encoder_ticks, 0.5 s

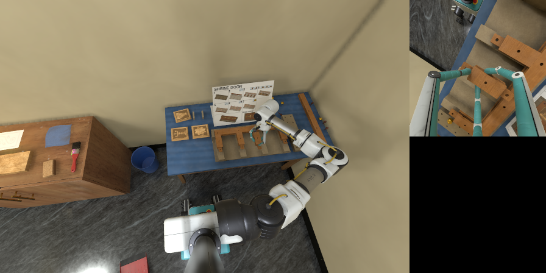R joints 65 67 -80 102 85 -90 36, 456 -426 99, -24 0 -97, 97 -1 -24, 38, tips 0 -25 198, 22 13 199, -23 13 199. Torso joints 453. Base. Camera 40 -19 1156, 43 -5 -90, -13 -99 -1
2788,2809,1133,3209,3020,1021,2454,38,0,-25,198,22,13,199,-23,13,199,453,0,0,2048

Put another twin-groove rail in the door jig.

2773,2828,1119,3154,3010,1054,2381,23,0,-10,195,1,3,192,-1,2,192,453,0,0,2048
